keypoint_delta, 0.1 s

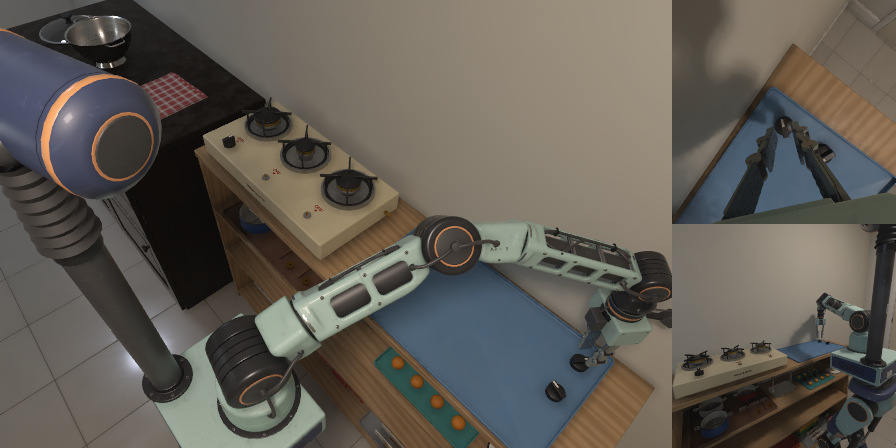R 551 908 429, 9 100 0, 5 0 -100, 27. Base. Camera 980, 1 76 65, 100 -1 0

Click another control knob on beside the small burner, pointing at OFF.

R499505500502499500502499500 B500500500
